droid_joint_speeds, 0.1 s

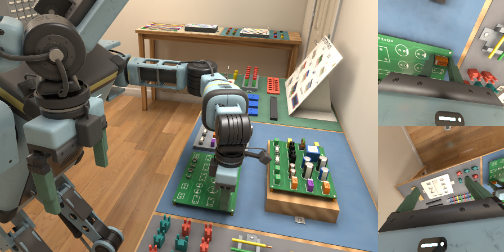R joints 19 134 35 117 136 -84 43, 380 -282 1118, 0 0 -100, 0 100 0, 110. L joints 121 11 -93 77 92 -87 -108, 558 22 882, 0 0 -100, 11 -99 0, 34. Torso joints 369. Base. Camera 664 -590 1423, -29 83 -47, 94 33 2

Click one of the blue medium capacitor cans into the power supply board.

[0.00, 0.00, 0.00, 0.00, 0.00, 0.00, 0.00, 0.00, 0.02, 0.00, 0.01, 0.00, 0.01, -0.02, 0.00, 0.61, 0.000, 0.000, 0.000, 0.00]
